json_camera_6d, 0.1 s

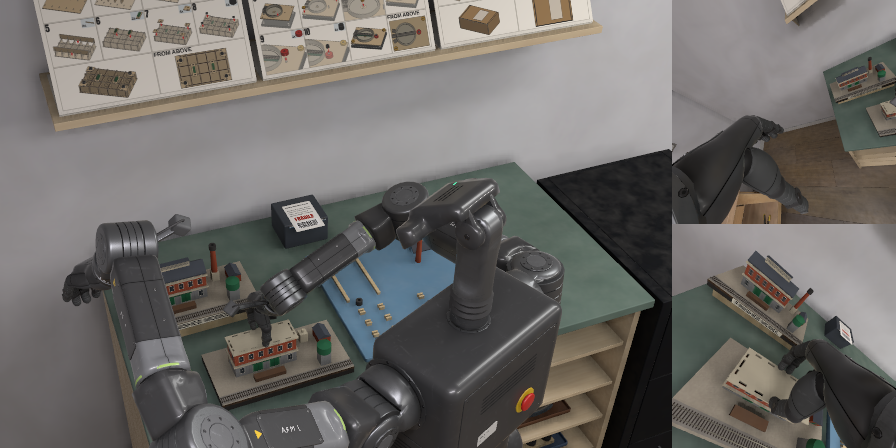R -161 233 1926, -3 80 60, -38 -56 73, 43, tips 15 19 124, 23 75 125, 6 78 125, -10 43 57, -21 40 53. L -347 135 1397, -1 80 60, 71 43 -56, 96, tips 15 12 123, 21 -106 124, 4 -106 125, -13 -107 122, -28 -104 102. Base. Camera 1454, 1 -80 -60
{"right": {"position": [-0.161, 0.233, 1.926], "rotation": [-0.923, 0.210, -0.322, -0.384, -0.562, 0.733], "gripper": 0.043, "thumb": [0.015, 0.019, 0.124], "index": [0.023, 0.075, 0.125], "middle": [0.006, 0.078, 0.125], "ring": [-0.010, 0.043, 0.057], "little": [-0.021, 0.040, 0.053]}, "left": {"position": [-0.347, 0.135, 1.397], "rotation": [0.708, -0.421, 0.567, 0.706, 0.430, -0.563], "gripper": 0.096, "thumb": [0.015, 0.012, 0.123], "index": [0.021, -0.106, 0.124], "middle": [0.004, -0.106, 0.125], "ring": [-0.013, -0.107, 0.122], "little": [-0.028, -0.104, 0.102]}, "base": [0.000, 0.000, 0.000]}

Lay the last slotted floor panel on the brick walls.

{"right": {"position": [-0.160, 0.230, 1.924], "rotation": [-0.923, 0.210, -0.322, -0.384, -0.562, 0.733], "gripper": 0.028, "thumb": [0.016, 0.031, 0.122], "index": [0.024, 0.071, 0.125], "middle": [0.006, 0.071, 0.124], "ring": [-0.010, 0.042, 0.057], "little": [-0.020, 0.040, 0.053]}, "left": {"position": [-0.347, 0.135, 1.397], "rotation": [0.708, -0.420, 0.568, 0.706, 0.431, -0.562], "gripper": 0.096, "thumb": [0.015, 0.012, 0.123], "index": [0.021, -0.106, 0.124], "middle": [0.004, -0.106, 0.125], "ring": [-0.013, -0.107, 0.122], "little": [-0.028, -0.104, 0.102]}, "base": [0.000, 0.000, 0.000]}
